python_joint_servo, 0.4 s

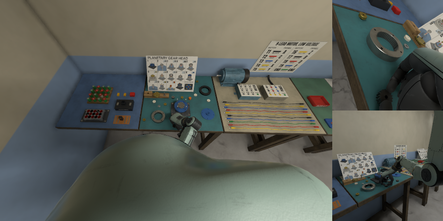R joints 49 -2 98 36 -81 -69, 437 -216 886, 3 1 -100, 95 33 3, 8, tips 22 35 129, 24 73 131, 8 51 86, -13 48 76. Torso joints 808. Base. Camera 94 -23 1772, 48 -17 -86, -33 -94 0
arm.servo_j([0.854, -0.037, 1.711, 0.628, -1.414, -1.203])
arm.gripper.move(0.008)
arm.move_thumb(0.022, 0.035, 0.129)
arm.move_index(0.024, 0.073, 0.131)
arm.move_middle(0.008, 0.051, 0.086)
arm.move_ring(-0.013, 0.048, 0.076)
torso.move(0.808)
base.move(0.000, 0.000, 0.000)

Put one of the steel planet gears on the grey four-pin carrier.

arm.servo_j([0.849, -0.017, 1.790, 0.621, -1.491, -1.141])
arm.gripper.move(0.000)
arm.move_thumb(0.023, 0.045, 0.124)
arm.move_index(0.026, 0.062, 0.126)
arm.move_middle(0.008, 0.052, 0.079)
arm.move_ring(-0.013, 0.050, 0.071)
